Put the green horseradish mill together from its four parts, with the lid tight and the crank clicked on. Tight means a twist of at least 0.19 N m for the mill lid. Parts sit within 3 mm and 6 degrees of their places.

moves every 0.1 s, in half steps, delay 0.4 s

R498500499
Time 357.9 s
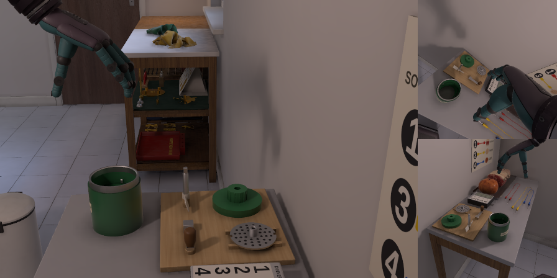C522 R452552435500600500599500513096t515488623i521606624m504606625r487607622l472604602e343468422

hold
Ri501500500r500489501l500498501
R499498497i502500500m501500500r500458494l502476507
Rm502500500r502436467l506446496
Rm502500500r503447447l507438468
Ri501500500r502474452l504460454
Rl502486464
Rl501500485
Rt500501500i500499500m500499500r500501497l501500493
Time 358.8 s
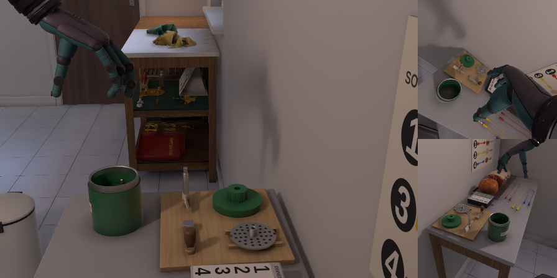C522 R452552435500600500599500513096t515488623i523605624m505606625r488565615l474580609e343468422

R518504498500504500500t500512501i500485501m500488500
R546512497500508500500
R580522495500514500500t500514501i500487500m500488500
R606530493500518500500t500512500i500489500m500488500
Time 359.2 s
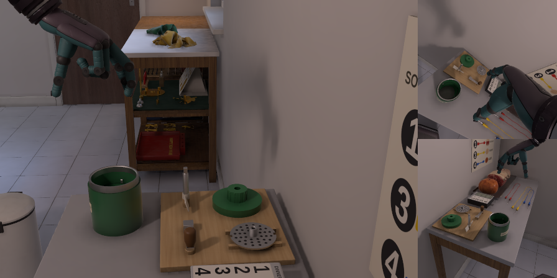C522 R452551435500600500599500513096t515488623i524605624m506606625r490539568l478538564e343468422

R619534493500522500500t500513500i500488500m500488500
R623534493501524498500t500513500i500488500m500488500
R623534493501524498500t500512500i500488500m500488500
R623538493501522498500t500510500i500488500m500488500
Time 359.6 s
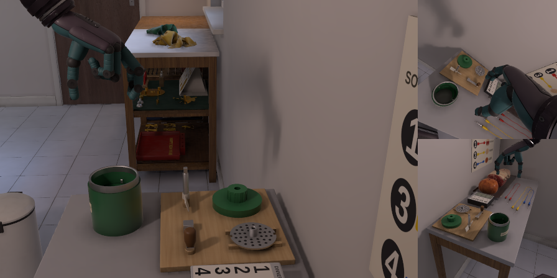C522 R459553435500600500600500509078t515500624i524591625m506595625r490540566l479539560e350468423

R619546493499522497500t500509500i500490500m500488500
R616554495499522497500t500509500i500495500m500495500
R608564494499524497500t500503500i500497500m500495500
R602574494501524498500t500503500m500496500
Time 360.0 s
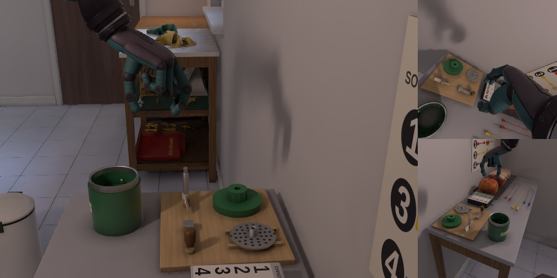C522 R481559434499600500600501495049t515515624i524577625m506580625r490540566l479539559e372472427

R591588494501524498500t500503499i500497499m500497499
R578598496501522498500t501514496i499493498m500493497r500500498l500501498
R563608497501522498500t500505499i500498499m500497499r501500500l500501500
R546616497499522497500t501510498i499495499m500495499r500500498l500501498
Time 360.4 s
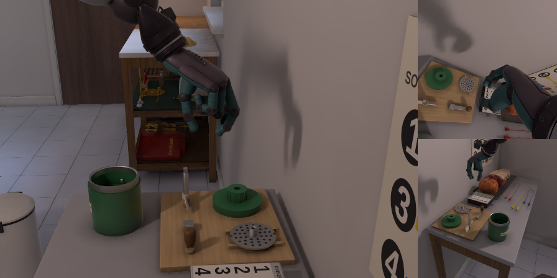C522 R502569434500600500598500481029t515525624i524567625m506570625r490540566l479539559e393482433

R530612498498520499500t499494502i501504501m500503502r500500501l500500501
R516600497498514499500
R507570498501508498500
R501536498501504498500r500500501
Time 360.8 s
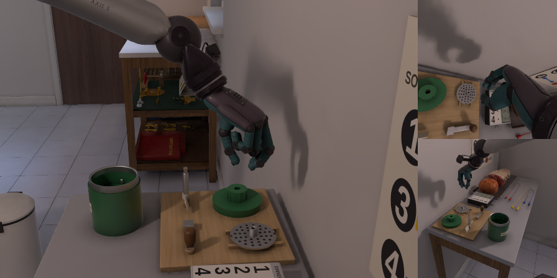C522 R517586434500600500595501467014t516534622i523562624m506563623r490540565l478539558e410496439

hold
hold
Rl501500500
hold
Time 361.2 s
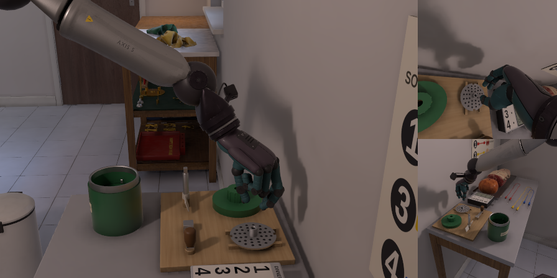C522 R522604433500600500591500458022t515529624i524565625m506566625r490540566l478539559e418509445

R497498497
hold
hold
R497498497
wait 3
R496516499
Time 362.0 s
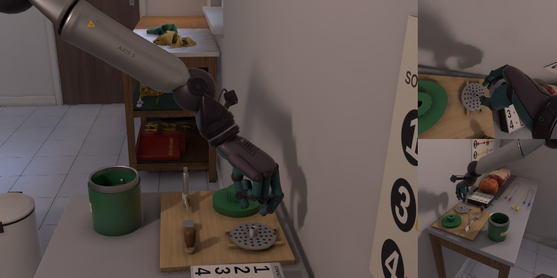C522 R522606433500600500591500458023t515528624i524566625m506566625r490540566l479539559e418510446

R496536499
R496552501
R498554499
R498546499
R496534499
R496520499
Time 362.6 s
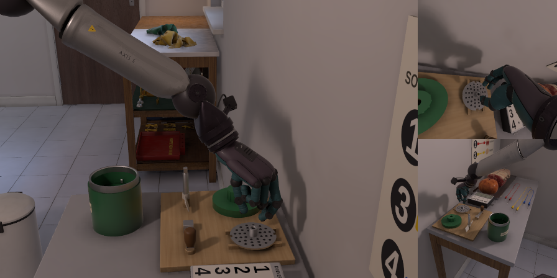C522 R521610433500600500591500458023t515528624i524566625m506566625r490540566l479539559e419511446

hold
hold
hold
Rt500505500i500496500m500495500
